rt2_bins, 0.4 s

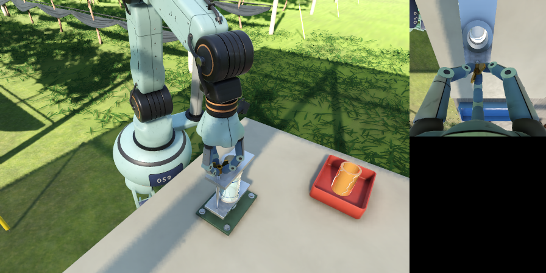R 376 20 197, 0 0 -100, 99 -11 0, 11, tips 0 -14 147, 12 7 147, -10 6 146. Camera 705 -198 581, -70 39 -60, 49 87 0

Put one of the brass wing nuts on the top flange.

0 128 128 122 128 128 128 255 129 129 128 128 128 128 128 128 128
